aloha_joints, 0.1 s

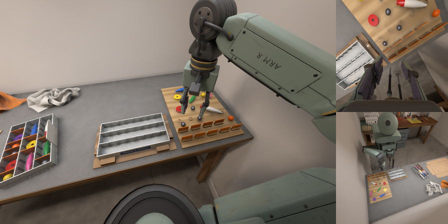R joints 99 110 -57 120 -55 106 -113, 508 -176 963, 0 1 -100, -58 -82 -1, 47. Torso joints 531. Base. Head -14 46. Camera 234 -20 1261, 67 -17 -72, -24 -97 0
[1.727, 1.916, -0.992, 2.088, -0.955, 1.849, -1.971, 0.39, 0.531, 0.000, 0.000, 0.000, -0.245, 0.803]

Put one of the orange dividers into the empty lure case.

[1.821, 1.913, -1.045, 2.015, -1.014, 1.856, -1.890, 0.13, 0.531, 0.000, 0.000, 0.000, -0.244, 0.803]
